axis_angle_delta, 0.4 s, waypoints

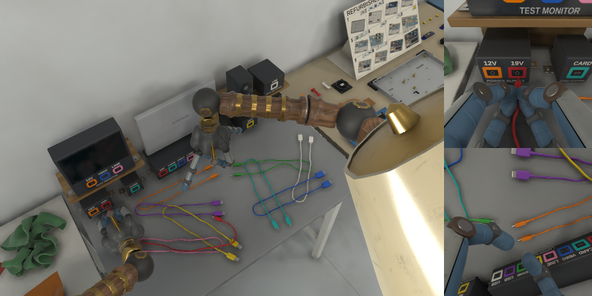R 757 -86 127, 0 0 -100, 95 32 0, 22, tips 0 -21 163, 146 0 158, 0 21 163, -146 0 158. L 815 286 41, 91 0 -41, 29 -70 65, 1, tips 0 9 177, 10 0 176, 2 -12 178, -12 2 177. Base. Camera 88 262 1184, 52 -30 -80, -55 -83 -5

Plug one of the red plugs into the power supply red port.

right position: 1.5 -2.2 -3.0; rotation: -0.01 -0.01 -1.00 22.3; gripper: 2.4; thumb: 0.0 0.0 0.0; index: 0.0 0.0 0.0; middle: 0.0 0.0 0.0; ring: 0.0 0.0 0.0
left position: 0.1 0.0 0.0; rotation: -0.30 -0.70 -0.64 0.4; gripper: 0.0; thumb: 0.0 -1.3 -0.8; index: -2.0 0.0 -1.4; middle: -0.2 2.4 -1.6; ring: 2.2 -0.2 -1.5
base: 0.0 0.0 0.0
